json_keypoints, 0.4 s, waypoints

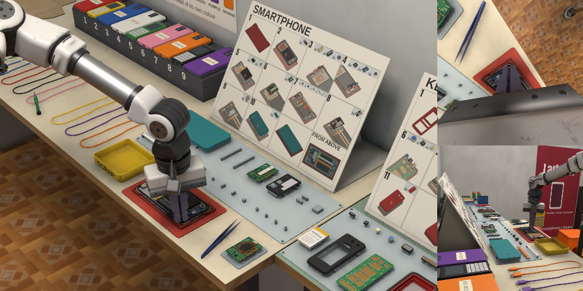R 629 -154 24, 2 -2 -100, -78 63 -2, 3. Camera -232 -897 949, 67 49 -56, 57 -82 -5
{"arm": {"points": [626.8, -151.3, 144.3, 637.9, -160.9, 24.6, 619.7, -146.2, 24.0]}}

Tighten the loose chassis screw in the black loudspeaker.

{"arm": {"points": [626.7, -148.3, 142.3, 632.2, -162.0, 22.5, 622.2, -139.6, 22.0]}}
